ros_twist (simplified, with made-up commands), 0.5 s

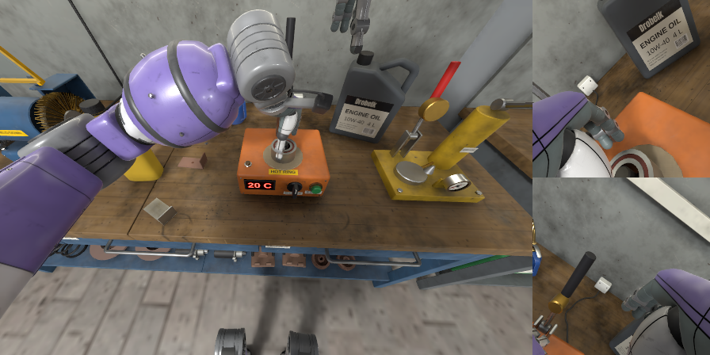R 553 -105 1092, 0 0 -100, 100 0 0, 96, tips 15 -12 123, 21 106 124, 4 106 125, -13 107 122. L 527 -27 893, 0 0 -100, -94 33 0, 78, tips 15 0 124, 21 -93 125, 4 -94 125, -13 -93 121. Camera 197 4 1165, 63 3 -78, 5 -100 0

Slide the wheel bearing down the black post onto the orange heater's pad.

right_twist: {linear: {x: 0.000, y: 0.000, z: 0.000}, angular: {x: 0.00, y: 0.00, z: 0.00}}
right_gripper: {position: 0.096}
right_thumb: {thumb_x: 0.000, thumb_y: 0.000, thumb_z: 0.000}
right_index: {index_x: 0.000, index_y: 0.000, index_z: 0.000}
right_middle: {middle_x: 0.000, middle_y: 0.000, middle_z: 0.000}
right_ring: {ring_x: 0.000, ring_y: 0.000, ring_z: 0.000}
left_twist: {linear: {x: -0.053, y: 0.019, z: 0.131}, angular: {x: 0.00, y: 0.00, z: 0.00}}
left_gripper: {position: 0.078}
left_thumb: {thumb_x: 0.000, thumb_y: 0.000, thumb_z: 0.000}
left_index: {index_x: 0.000, index_y: 0.000, index_z: 0.000}
left_middle: {middle_x: 0.000, middle_y: 0.000, middle_z: 0.000}
left_ring: {ring_x: 0.000, ring_y: 0.000, ring_z: 0.000}
